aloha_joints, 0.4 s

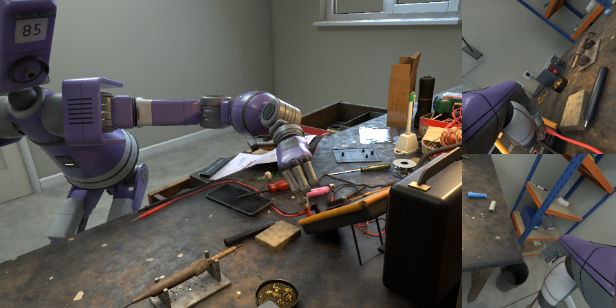R joints 138 21 -75 113 -114 104 -95, 521 15 104, 0 0 -100, 100 0 0, 96, tips 15 -12 123, 21 106 124, 4 106 125, -13 107 122. L joints -31 62 84 80 112 -39 -56, 390 727 56, 44 34 -83, -89 3 -45, 0, tips 15 -40 121, 17 -53 122, 6 -43 72, -10 -40 64. Torso joints 192. Camera 1017 722 421, -91 -19 -37, -16 98 -9
[-0.533, 1.090, 1.461, 1.402, 1.960, -0.674, -0.973, 0.00, 0.015, -0.040, 0.121, 0.017, -0.053, 0.122, 0.006, -0.043, 0.072, -0.010, -0.040, 0.064, 2.404, 0.368, -1.302, 1.972, -1.995, 1.808, -1.657, 1.00, 0.015, -0.012, 0.123, 0.021, 0.106, 0.124, 0.004, 0.106, 0.125, -0.013, 0.107, 0.122, 0.192]

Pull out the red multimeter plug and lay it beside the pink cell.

[-0.521, 1.101, 1.435, 1.383, 1.966, -0.667, -0.991, 0.02, 0.015, -0.031, 0.124, 0.016, -0.063, 0.126, 0.006, -0.043, 0.074, -0.010, -0.040, 0.066, 2.405, 0.365, -1.303, 1.967, -1.996, 1.808, -1.658, 1.00, 0.015, -0.012, 0.123, 0.021, 0.106, 0.124, 0.004, 0.106, 0.125, -0.013, 0.107, 0.122, 0.191]
